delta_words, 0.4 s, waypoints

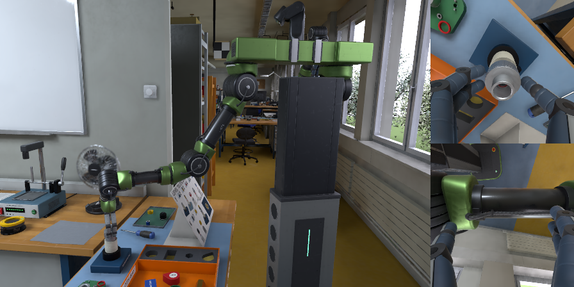R 538 -68 1495, 0 100 0, -18 0 98, 126, tips 0 -75 145, 12 74 147, -12 74 147. L -426 567 1097, 1 100 -1, -46 1 89, 50, tips 0 35 145, 12 -32 147, -12 -32 147. Base. Camera 1558, 0 18 98, 100 -1 0

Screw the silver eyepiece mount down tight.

R right 0 tipaway 0t500501500 L away 2 ccw 59 tipleft 1 open 1t500498500i500501500m500501500 B500500500
